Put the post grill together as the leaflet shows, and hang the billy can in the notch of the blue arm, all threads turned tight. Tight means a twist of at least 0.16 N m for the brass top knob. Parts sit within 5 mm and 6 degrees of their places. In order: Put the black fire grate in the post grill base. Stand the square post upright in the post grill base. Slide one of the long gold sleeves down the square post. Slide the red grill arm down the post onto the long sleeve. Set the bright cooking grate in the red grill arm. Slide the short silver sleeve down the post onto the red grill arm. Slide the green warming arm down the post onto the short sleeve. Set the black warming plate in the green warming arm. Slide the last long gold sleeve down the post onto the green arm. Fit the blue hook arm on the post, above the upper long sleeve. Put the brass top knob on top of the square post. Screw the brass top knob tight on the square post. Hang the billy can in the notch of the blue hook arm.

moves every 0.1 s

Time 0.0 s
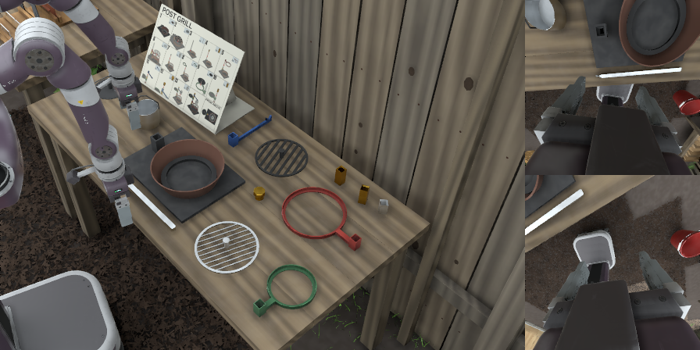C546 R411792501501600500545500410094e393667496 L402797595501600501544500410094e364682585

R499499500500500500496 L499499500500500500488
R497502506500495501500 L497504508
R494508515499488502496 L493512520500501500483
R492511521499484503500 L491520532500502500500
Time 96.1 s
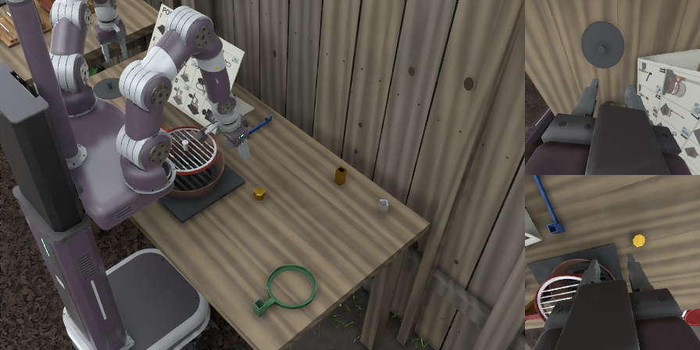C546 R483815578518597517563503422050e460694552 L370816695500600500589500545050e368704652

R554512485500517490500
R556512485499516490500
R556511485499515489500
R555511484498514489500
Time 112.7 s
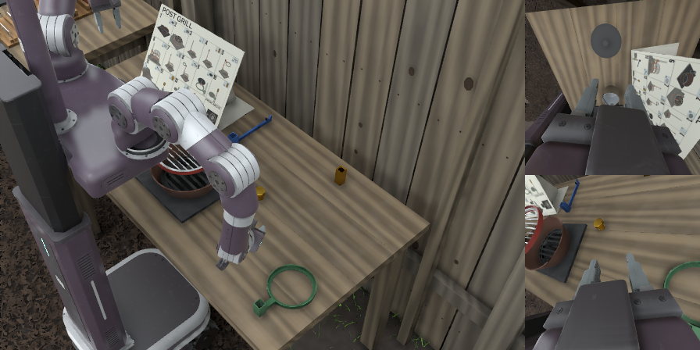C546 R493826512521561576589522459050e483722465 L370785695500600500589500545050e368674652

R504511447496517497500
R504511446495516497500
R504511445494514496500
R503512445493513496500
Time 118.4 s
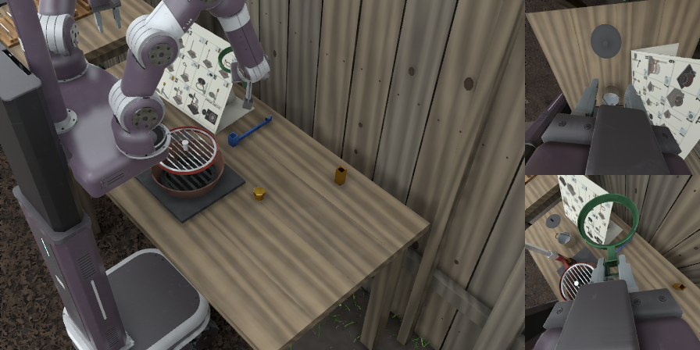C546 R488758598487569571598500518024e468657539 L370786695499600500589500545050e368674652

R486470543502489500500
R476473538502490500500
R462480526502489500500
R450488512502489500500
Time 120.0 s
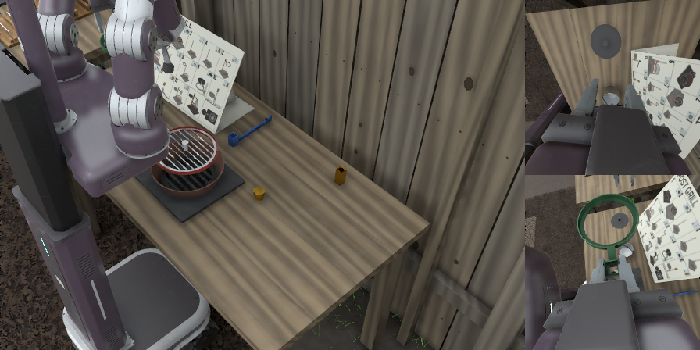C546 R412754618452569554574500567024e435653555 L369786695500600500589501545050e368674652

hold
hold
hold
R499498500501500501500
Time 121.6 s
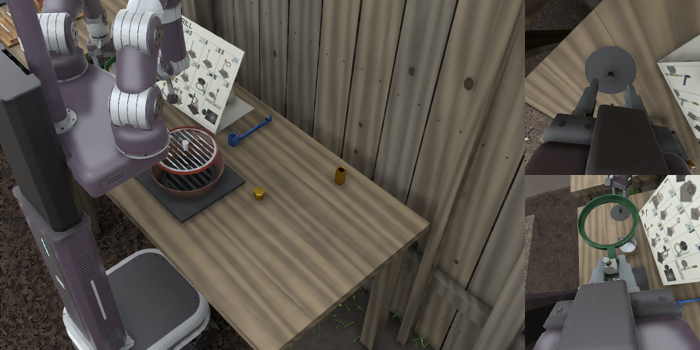C546 R412781618450567555574500567024e439672573 L358836701500600499600500494050e360717668

R500538498
R500530497 L500498499
R500521497 L500498499501500500500
R500516497
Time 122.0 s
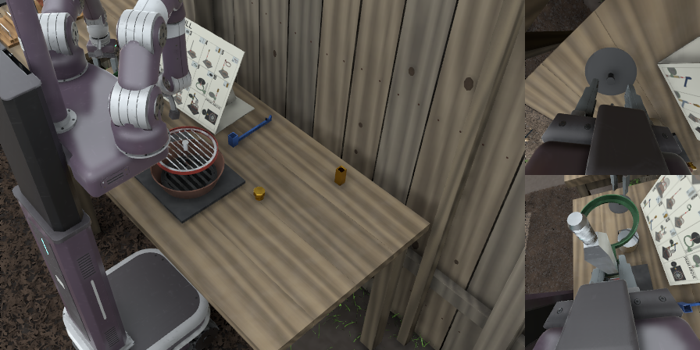C546 R412794618450567555574500567024e441686581 L358836701500600500600500494050e360718668

R501509497 L500498498
R501503497
hold
hold
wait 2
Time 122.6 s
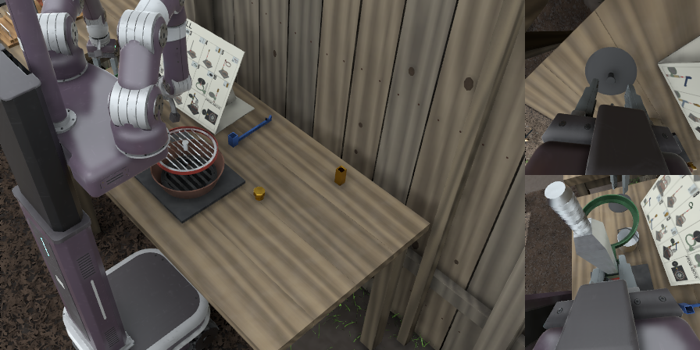C546 R412796618450567555574500567024e441688582 L358836701500600500600500494050e360717668

hold
L501497499
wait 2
L500499498
hold
R500501497499499500524
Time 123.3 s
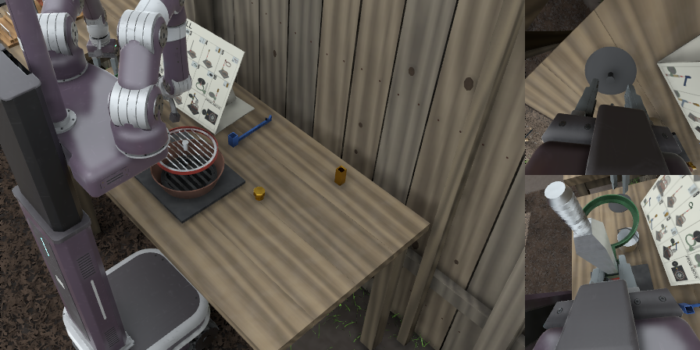C546 R412796618450567555574500567024e441688582 L358836701500600500600500494050e360717668

hold
R500501497499500500500
R500499499
R507494492 L499508498
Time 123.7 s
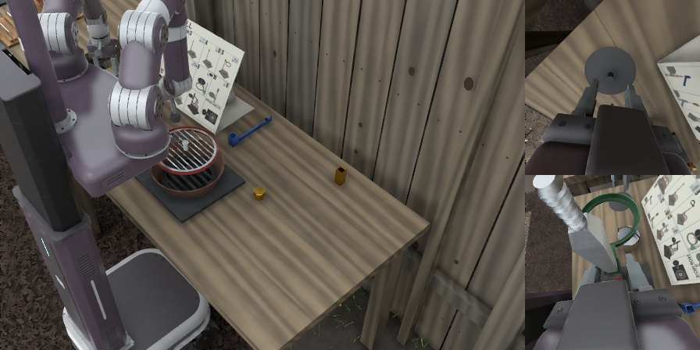C546 R412796617450567554574500568048e441689582 L358836701500600500600500494050e360717668

R521486480 L498524496
R534487475500504500500 L498533495
R545497479500510500500 L498532496
R551507485500515500500e539508487 L499522497501500500460
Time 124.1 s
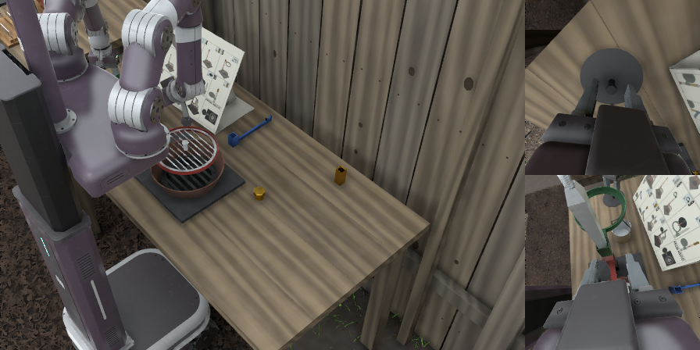C546 R426793609454567558578500562048e453685576 L357848700500600499600500494050e360729667

R553513488500517500500e541514488 L499510498501500500460
R553515489500518500500 L500501499501500500460
R554516489500518499500 L500499499500500500480
R554516489499518499500
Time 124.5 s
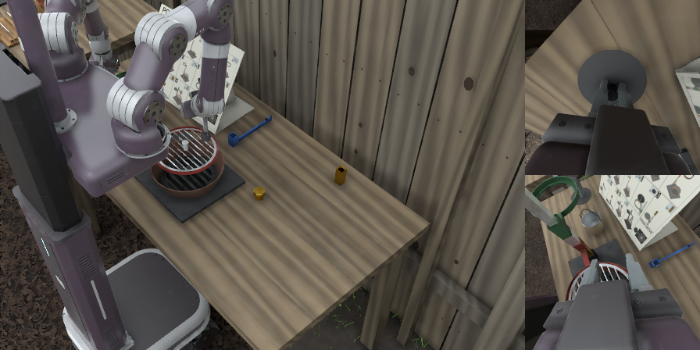C546 R449799605470567568591500541048e471692569 L357851700500600500600500494019e359732667

R554516489499518500500
R555516489500519499500 L500489498
R555516488500519499500 L501471497
R555516487500518499500 L503456494500499500500
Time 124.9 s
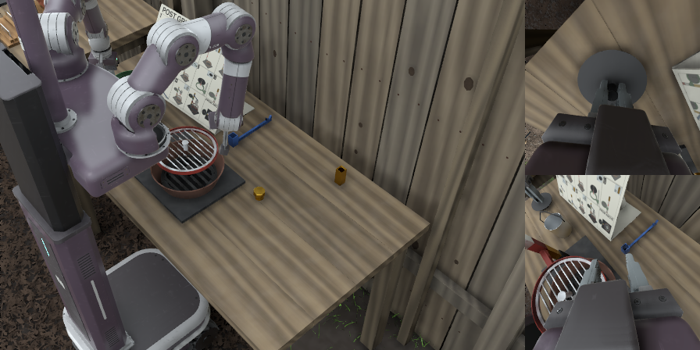C546 R473806601489567573599501515048e483699560 L357846699500600500600500494019e360726668

R556516487500518499500 L506450486500498500500
R556516487500519500500 L508450479500496500500
R556516487499519500500 L510452475499496500500
R555516487499519499500 L511453474499496500500
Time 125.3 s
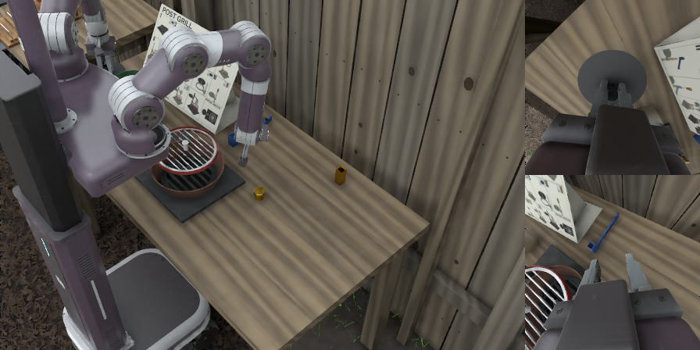C546 R496813596508567574599501489048e492706552 L361826691500600501600500499019e362703666

R555516487499519499500 L511454474499495500500
R555515487500518499500 L512454474500495500500
R555515486500518499500 L512455473500496500500
R555516486499519499503 L511454472499496500500
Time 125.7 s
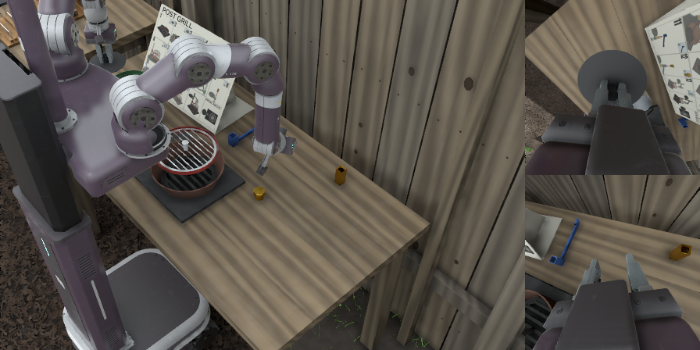C546 R517820592525567570594500466048e497713547 L365809682500600501600500505019e366683658

R555515486499519500500 L512454473499496500500
R555515486500519500500 L513458470499495500500
R555516485500519499500 L514463465499495500500
R552515486499516499500 L516472460500496500500
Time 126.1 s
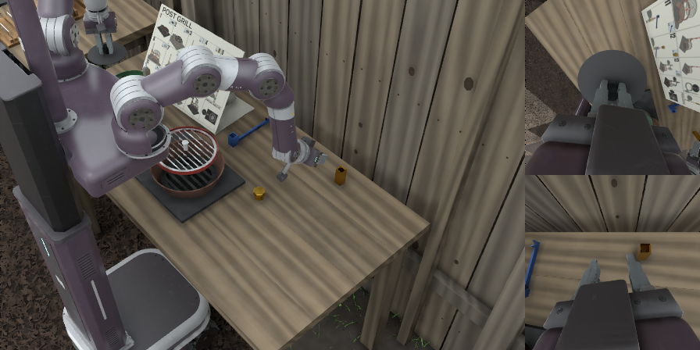C546 R544828585544567559580501440051e500723544 L372789668500600500599500512019e370666646

R547513487499511499500 L517484455500496500500
R535509490500507499500 L518492452499495500500
R517503495 L518496450499495500500
L517498453499497500500
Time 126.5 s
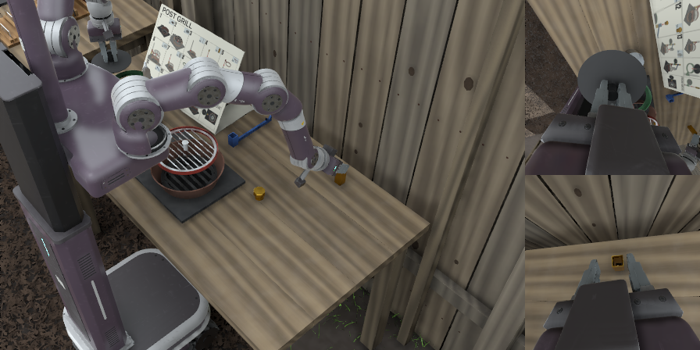C546 R558832582551567554573500431051e502730541 L380785648500600501598500519019e377659637

L515498458500498500500
R499499500 L510498470
L504498485
Le493501481
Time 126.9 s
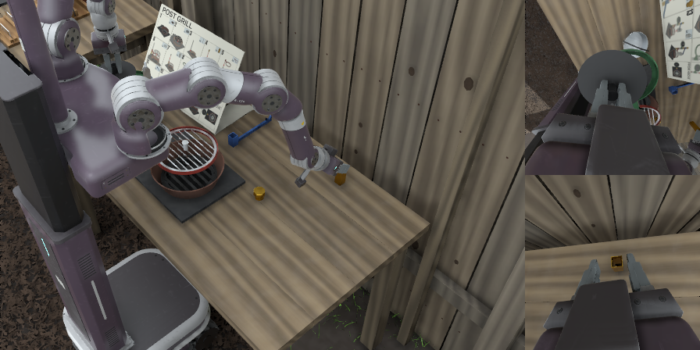C546 R559832581551567554573500431051e501730541 L385785635500600501598500521019e384658632

L499499500
Le493501483
Le493501483
Le492501483
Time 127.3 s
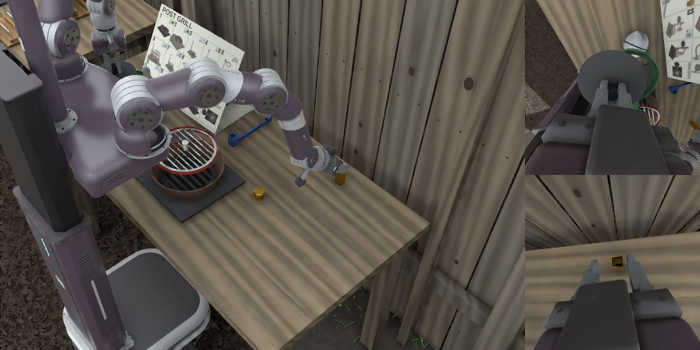C546 R559832582551567554573500431051e501730541 L385785635500600500598500521019e384659632

L498499499
R499498499 Le492502484
Le492501483
Le492501482
Le492501482
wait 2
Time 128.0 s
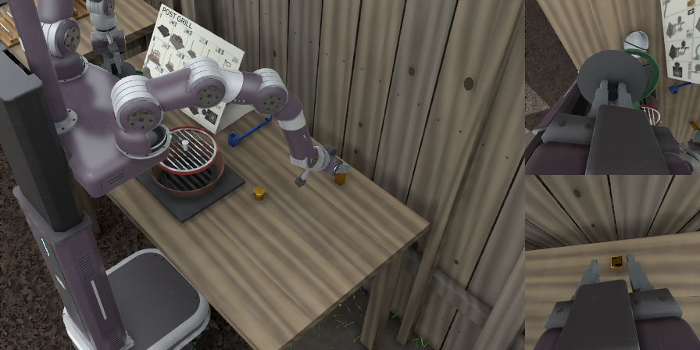C546 R559832582551567554573500431051e501730541 L385785635500600500598500521019e384659632

L510507501
L521515502499500499500
L523518502
L519517502500500498500
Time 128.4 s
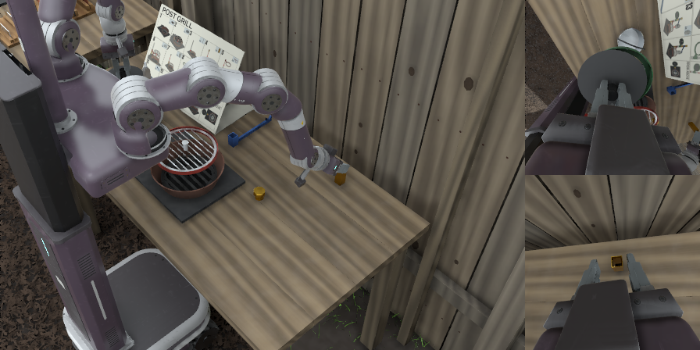C546 R559832582551567554573500431051e501730541 L392791636500600499598500521019e391664635

L510516500
L503515499
L499511500
L498506501
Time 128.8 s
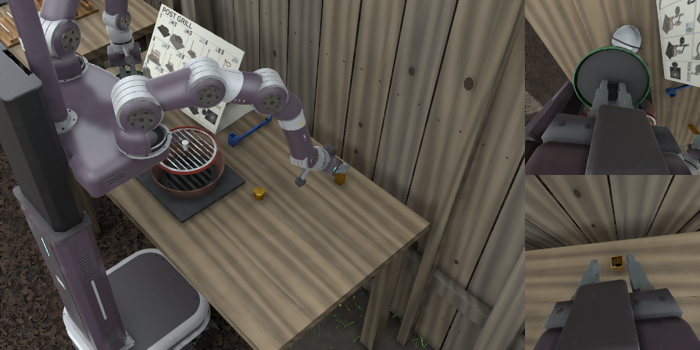C546 R559832581551567554573500431051e501730541 L395798636502600499598498521019e395671639

hold
hold
hold
L499502499500500501531
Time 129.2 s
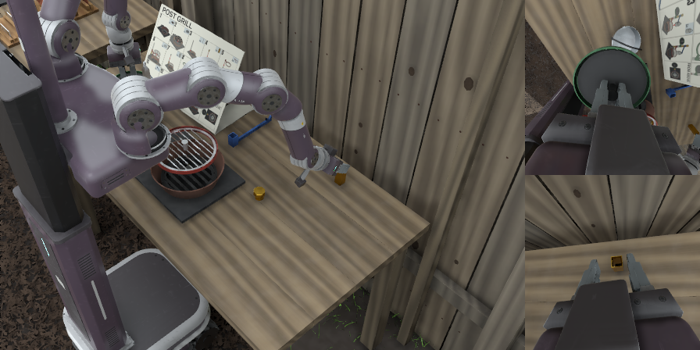C546 R559832581551567554573500431051e501730541 L395798637502600500598498521019e395671640

hold
hold
hold
R502507499500502501500 L500490501502500498500
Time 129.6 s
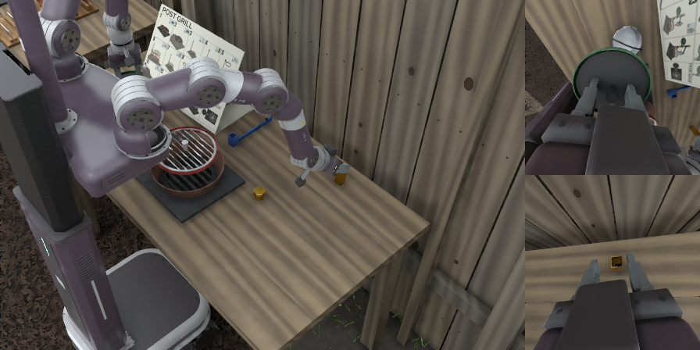C546 R559832582551567553572500431051e501730541 L395798637502600500598498521050e396672640

R506522499499504501500 L503473503505501496500
R510530501499504501500 L512468509505501497500
R512526505500503500500 L525476517502501500500
R510517507500502500460 L531486521499501503500
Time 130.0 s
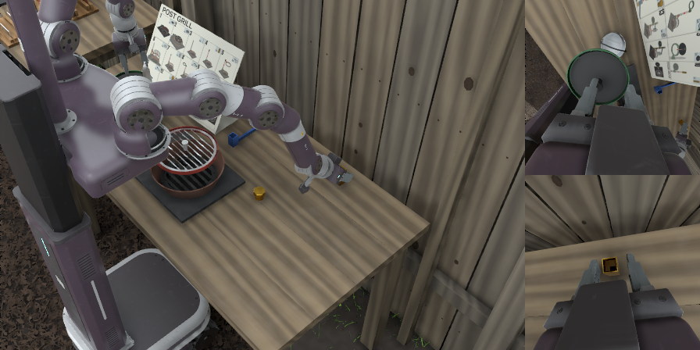C546 R563843583553568551569501428046e500743542 L402787642504600505598495519050e394662631

R505508504500501500460 L527496518496499504500
R500501501499500500469 L522501513494498504500
L520501511493498503500
L525500514493497504500
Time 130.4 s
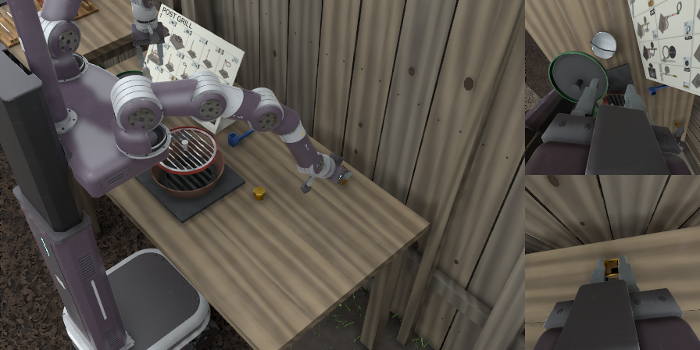C546 R565844584553568550569500427024e499746542 L413787649497600496597504522050e399664632

R498502499 L534501520493496505500
L540502526
L543502529502501497500
R496491500500500502500 L541502527506503493500
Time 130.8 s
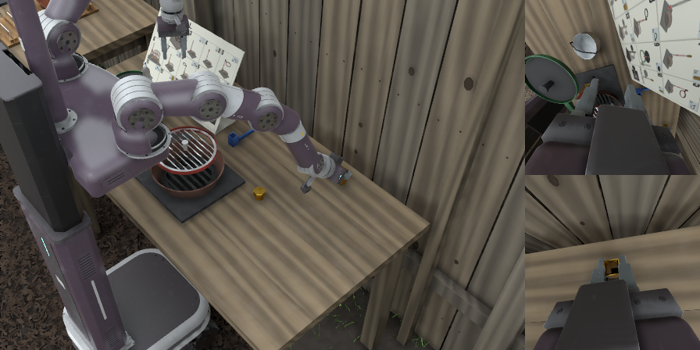C546 R564844584553569550569500427024e499745542 L430788660496600493597505523050e407672635

R492472501499500504500 L535501524507503493500
R483458504498498506500 L524500516505502495500
R467458507498494507500 L509500507
R457463510498491508500 L500499502
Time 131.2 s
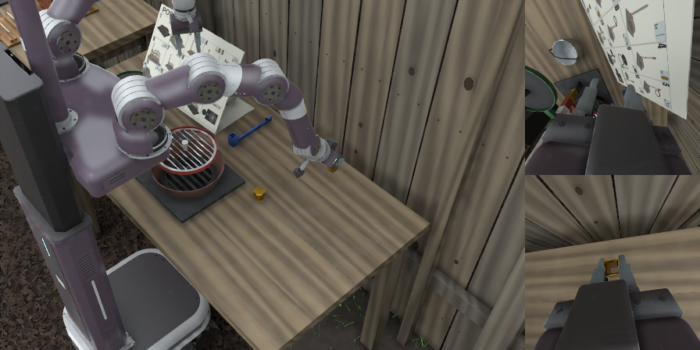C546 R555829586544574550572504431024e501726545 L439789666501600499598499521050e410676636

R452467511498490508500
R451470511498490507500
R451470512498490507500
R451470512499489506500
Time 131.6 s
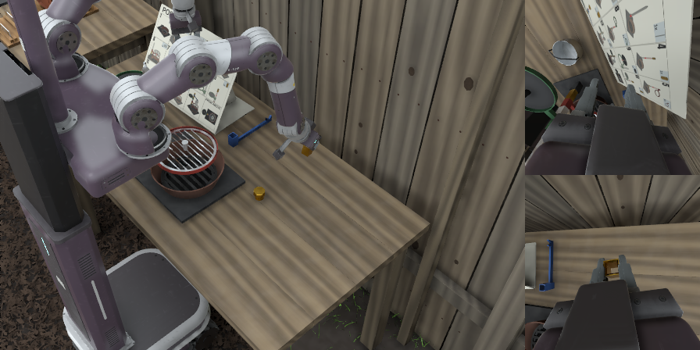C546 R534816590529580553580509441024e497706549 L439788666501600499598499521050e410676636

R450470512499489505500
R450470511500489505500
R451470511500488504500
R451470511500487504500
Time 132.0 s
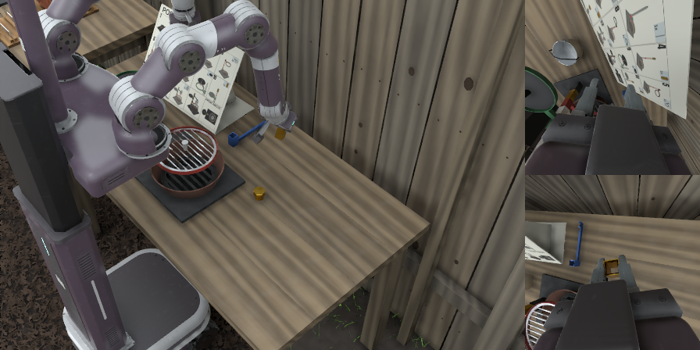C546 R516805594518582555587513453024e489691553 L439788666501600499598499521050e410676636

R451470512500487503500
R451469512501487502500
R451469511501487502500
R451470510502486502500
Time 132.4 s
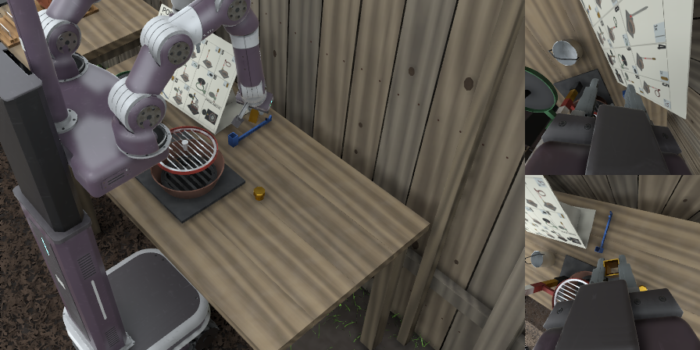C546 R493790600503582557595516472024e479678555 L439788666501600499598499521050e410676636

R451470511502485501500
R451469511503484500500
R452469511503484499500
R452470510504484499500
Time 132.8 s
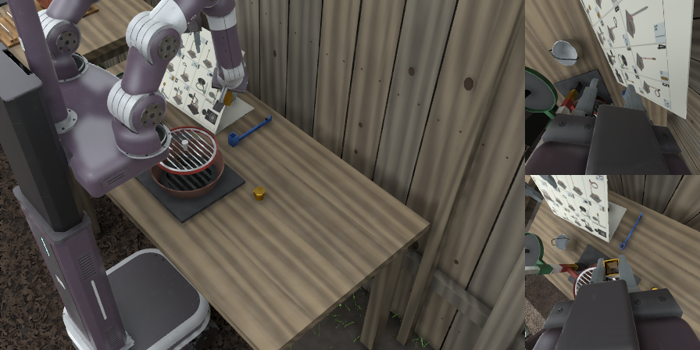C546 R475779604493580559598516491024e466666556 L439788666501600499598499521050e410676636

R451469510505483499500
R452469511505483499500
R452469511505482498500
R452469510506482497500
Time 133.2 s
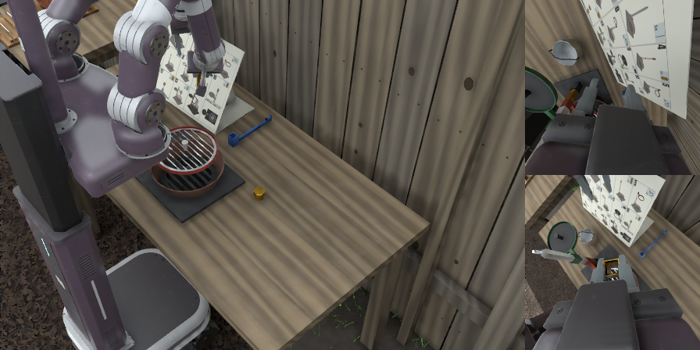C546 R452765610479576561597511520024e453657554 L439788666501600499598499521050e410676636

R453470509507482497500
R455471509508482498500
R456471509508482498500
R456472509507482498500
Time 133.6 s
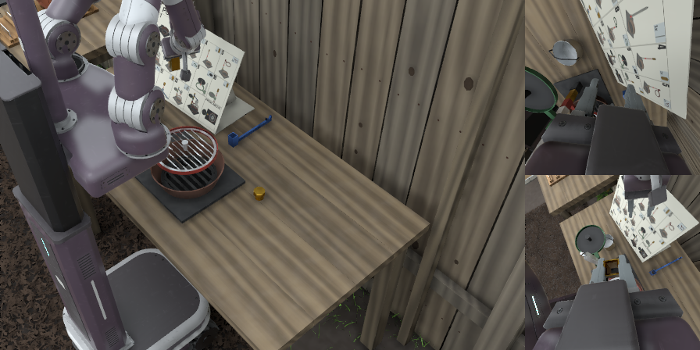C546 R433753614466571562589504545024e442651549 L439788666501600499598499521050e410676636

R455475509507482498500
R455485508506483499500
R456500507502484500500
R467507504500488501500
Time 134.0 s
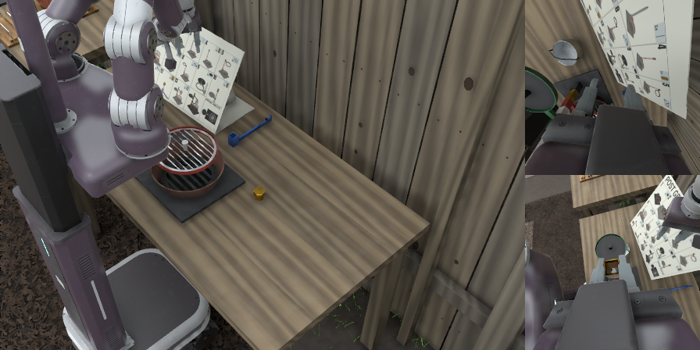C546 R415749617453569555576500565024e435650549 L439788666501600499598499521050e410676636

R484504501
hold
R500499498500500500500
R500499498
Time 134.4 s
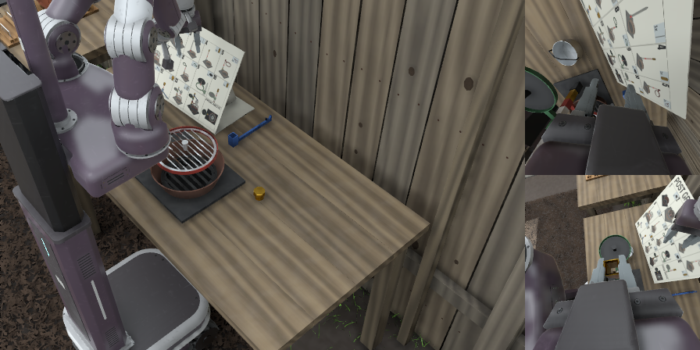C546 R413750618451568554575500567024e435651552 L439788666501600499598499521050e410676636

hold
R499503498
R498510496
R498515496
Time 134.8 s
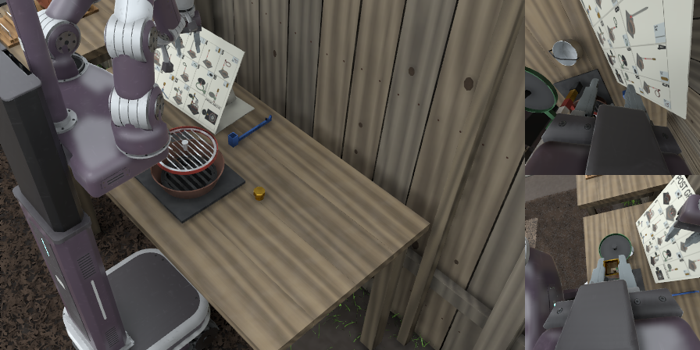C546 R412752617451568554575500567024e435652553 L439788666502600499598499521050e410676636

R499517497
R500518498
R500518499
R500523498
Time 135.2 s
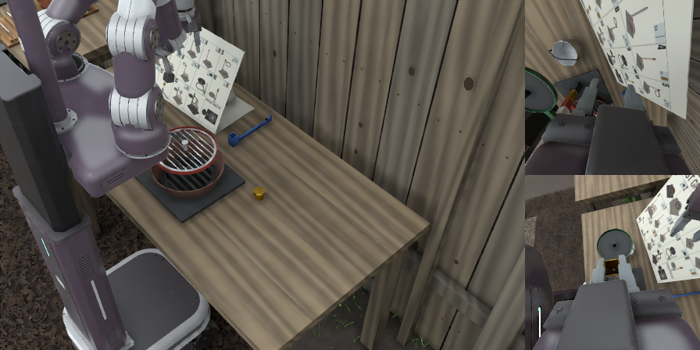C546 R412762617451568554575500567024e436657560 L439788666502600499598499521050e410676636

R499530498
R500534498
R500534498
R500528498
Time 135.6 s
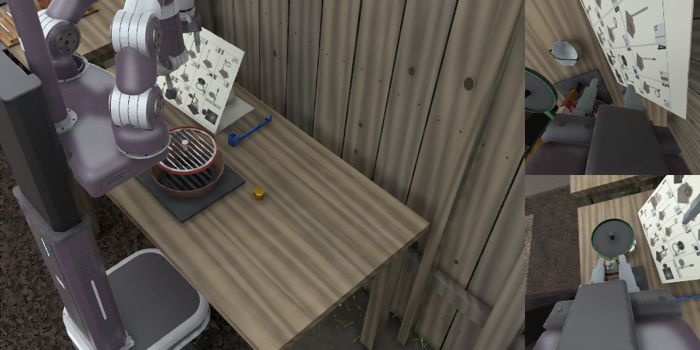C546 R412777617451568554575500567024e438668570 L439788667502600499598499521050e410676636

R500520498
R500512498
hold
hold
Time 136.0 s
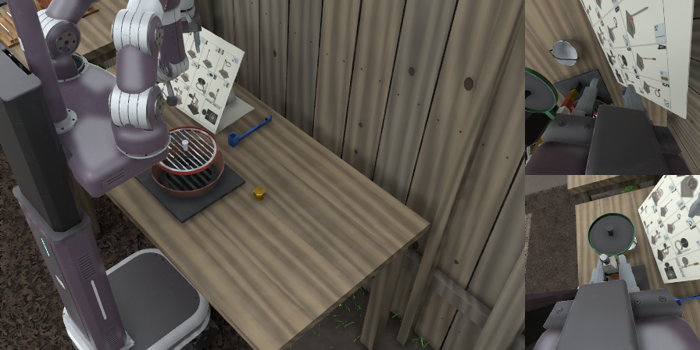C546 R412781617451568555575500566024e439674574 L439788666502600499598499521050e410676636

R500501498500499500500
hold
hold
R499501498499500500526
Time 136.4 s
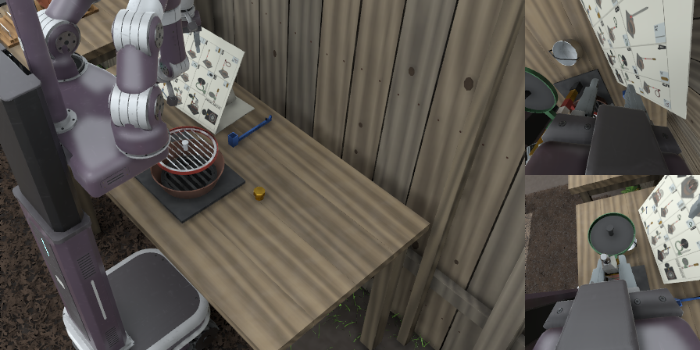C546 R412781617451568555574500567024e439674574 L439788666502600499598499521050e410676636

hold
R500500499500500500500
hold
R505494492500502500500
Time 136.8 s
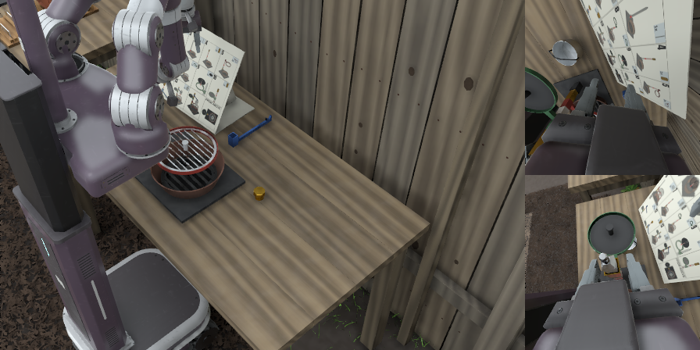C546 R412781617451568554574500567050e439674574 L439788667501600499598499521050e410676636

R515487481498506500500
R526486472497507501500
R532491467497504501500 L500499498
R536498465498500501500
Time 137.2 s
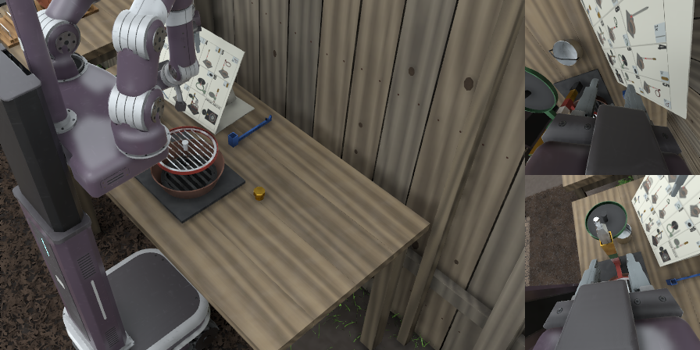C546 R424777605455570555579503561050e446668567 L439788666502600499598499521050e410676636

R536504465498497502500
R536508465498496502500
R536509465499496502500
R536508465501496501500
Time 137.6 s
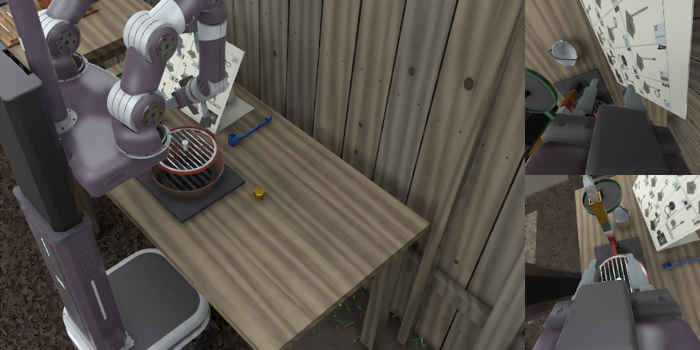C546 R440780590450569552576506565050e465671559 L439789667502600499598499521050e410676636

R537508465502495500500
R537509465503494498500
R536509465504492496500
R534508468503496496500
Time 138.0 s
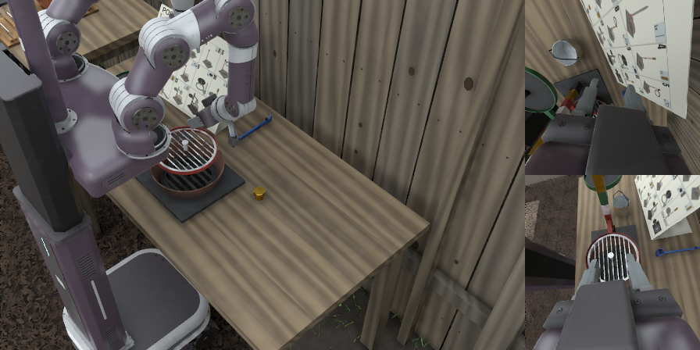C546 R457784575447568551569500572050e482675545 L439788666501600499598499521050e410676636

R529507474501504498500
R520505483499507500500
R509503492499505500500
hold
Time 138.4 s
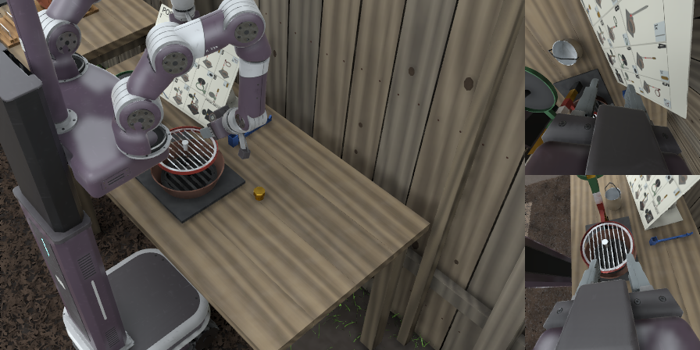C546 R464786569451568555575500567050e488678536 L439788666501600499598499521050e410676636

hold
R499499500
B500497500
B500488500
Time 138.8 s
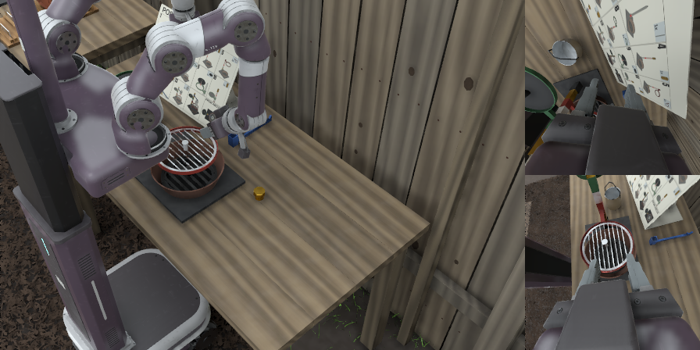C546 R464786570451568554575500567050e488678536 L439789666502600499598499521050e410676636

B500475500
B500463500
B500452500
B500444500
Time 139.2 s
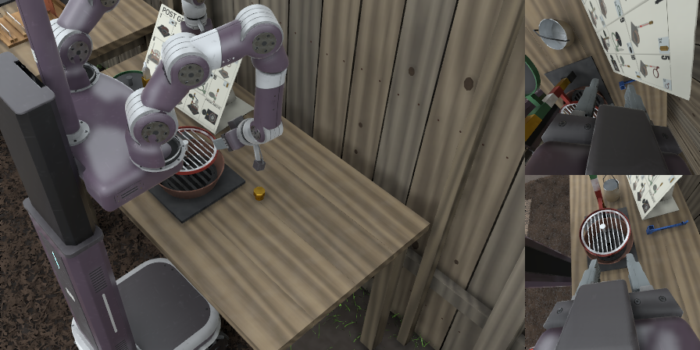C546 R476786556452568554575500567050e498678524 L451788653502600499598499521050e420676625

B500439500
B500437500
B500438500
B500442500
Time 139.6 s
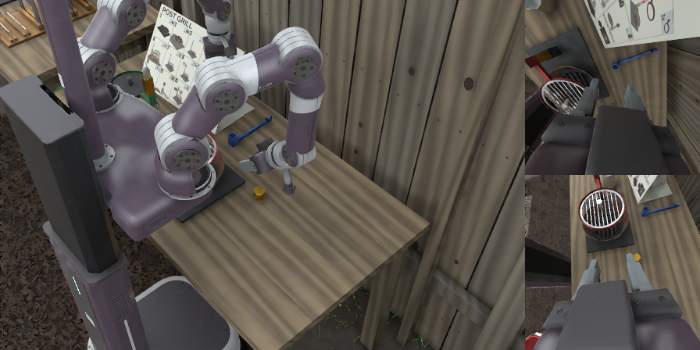C546 R493786538451568554575500567050e516678505 L467788635501600499598499521050e438676605

B500448500
B500458500
B500468500
B500481500
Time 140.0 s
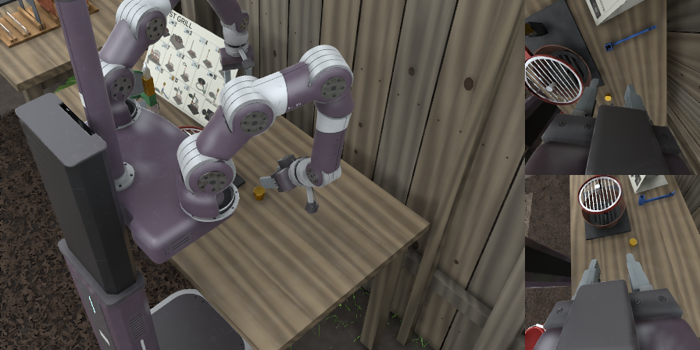C546 R506786524451568555575500567050e529677491 L481788620501600499598499521050e451676591

hold
hold
hold
hold
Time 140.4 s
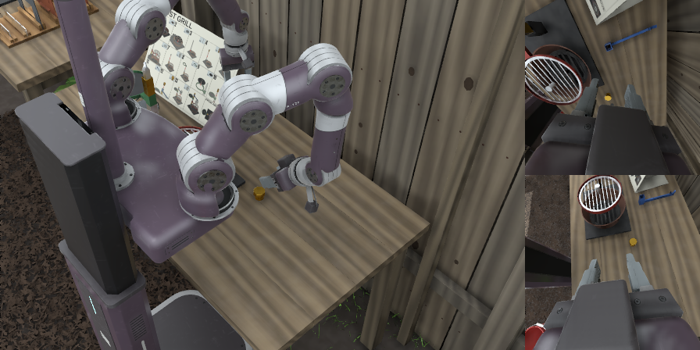C546 R506786524452569554574500567050e530677490 L481789620502600499598499521050e452676590

hold
hold
hold
hold
